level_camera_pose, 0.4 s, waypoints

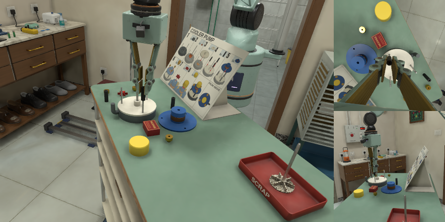R -53 356 765, 0 100 0, -97 0 25, 15. Camera 499, 4 50 86, 100 -8 0
R487589441500600500403500525015

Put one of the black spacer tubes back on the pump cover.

R487602441500600500403500525000
